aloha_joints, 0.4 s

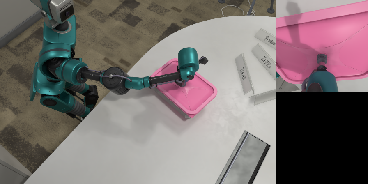R joints 127 39 -79 31 -100 109 -47, 558 -366 78, 5 3 -100, 62 -78 0, 0. Torso joints 434. Camera 300 -899 950, 6 52 -85, 99 -14 -1
[2.211, 0.683, -1.377, 0.536, -1.738, 1.898, -0.825, 0.00, 0.434]

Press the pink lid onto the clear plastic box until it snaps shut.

[2.221, 0.676, -1.378, 0.525, -1.741, 1.903, -0.829, 0.00, 0.434]
